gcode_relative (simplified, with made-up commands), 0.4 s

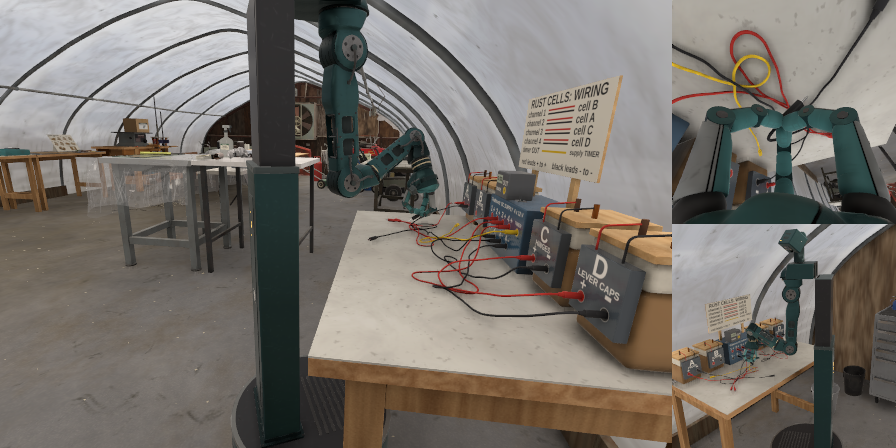R 370 13 83, 12 20 -97, -16 97 18, 1, tips 0 -10 137, 6 3 133, -9 5 137. Base. Camera -245 -926 327, 31 92 -25, 95 -32 2

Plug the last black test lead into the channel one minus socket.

G91 G1 X27.5 Y-7.8 Z7.5 A17.8 B-3.9 C-24.8 S0.0
M100 (index) 0.7 0.3 1.1
M100 (middle) -0.5 1.5 1.6
